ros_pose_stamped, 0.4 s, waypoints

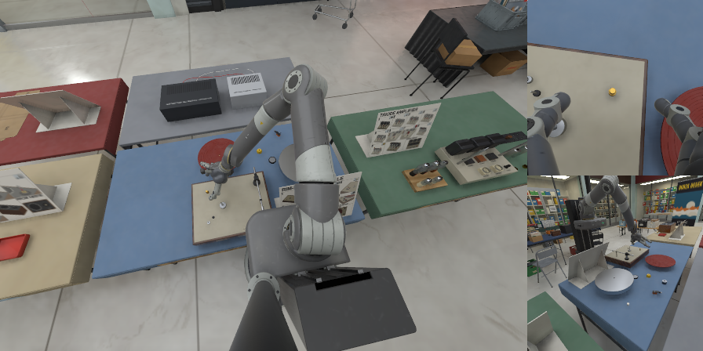R 434 364 159, -3 60 -80, 99 10 4, 118, tips 0 -75 176, 30 124 157, 0 66 178, -30 125 157. Base. Head -10 63. Camera 2 146 1027, 45 -8 -89, -17 -98 0
pose: {position: {x: 0.4337, y: 0.3636, z: 0.1593}, orientation: {x: -0.631, y: -0.708, z: -0.225, w: 0.223}}
gripper: {position: 0.1177}
thumb: {thumb_x: 0.0000, thumb_y: -0.0745, thumb_z: 0.1761}
index: {index_x: 0.0303, index_y: 0.1244, index_z: 0.1570}
middle: {middle_x: 0.0000, middle_y: 0.0665, middle_z: 0.1777}
ring: {ring_x: -0.0303, ring_y: 0.1250, ring_z: 0.1565}
base: {forward: 0.0000, left: 0.0000, turn_left: 0.000}
head: {pan: -0.176, tilt: 1.100}

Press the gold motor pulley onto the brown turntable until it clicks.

pose: {position: {x: 0.4309, y: 0.3673, z: 0.1538}, orientation: {x: -0.670, y: -0.698, z: -0.196, w: 0.160}}
gripper: {position: 0.0874}
thumb: {thumb_x: 0.0000, thumb_y: -0.0618, thumb_z: 0.1757}
index: {index_x: 0.0303, index_y: 0.1253, index_z: 0.1566}
middle: {middle_x: 0.0000, middle_y: 0.0463, middle_z: 0.1781}
base: {forward: 0.0000, left: 0.0000, turn_left: -0.001}
